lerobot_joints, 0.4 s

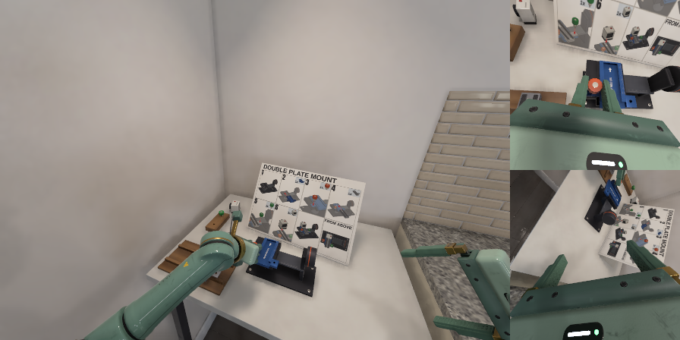R joints 49 71 -38 122 -106 65 -111, 471 -230 228, 42 61 -67, 53 43 73, 110. L joints 36 24 -34 105 38 -77 -133, 602 147 108, 77 -21 -60, -27 -96 0, 24. Torso joints 351. Base. Head 15 23. Camera 152 24 573, 89 23 -39, 25 -97 0
{"right_j1.pos": 49.1, "right_j2.pos": 71.0, "right_j3.pos": -38.0, "right_j4.pos": 122.1, "right_j5.pos": -105.6, "right_j6.pos": 65.0, "right_j7.pos": -110.7, "right_grip.pos": 100, "left_j1.pos": 35.5, "left_j2.pos": 24.1, "left_j3.pos": -33.7, "left_j4.pos": 105.1, "left_j5.pos": 38.3, "left_j6.pos": -77.5, "left_j7.pos": -133.1, "left_grip.pos": 22, "t1.pos": 350.5, "forward.pos": 0.0, "left.pos": 0.0, "turn_left.pos": 0.0, "pan.pos": 14.7, "tilt.pos": 23.0}

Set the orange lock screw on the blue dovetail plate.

{"right_j1.pos": 49.1, "right_j2.pos": 70.9, "right_j3.pos": -38.1, "right_j4.pos": 122.0, "right_j5.pos": -105.7, "right_j6.pos": 65.0, "right_j7.pos": -110.7, "right_grip.pos": 100, "left_j1.pos": 35.4, "left_j2.pos": 24.2, "left_j3.pos": -33.7, "left_j4.pos": 104.8, "left_j5.pos": 37.9, "left_j6.pos": -76.4, "left_j7.pos": -133.3, "left_grip.pos": 44, "t1.pos": 350.9, "forward.pos": 0.1, "left.pos": 0.2, "turn_left.pos": 0.0, "pan.pos": 14.7, "tilt.pos": 23.0}
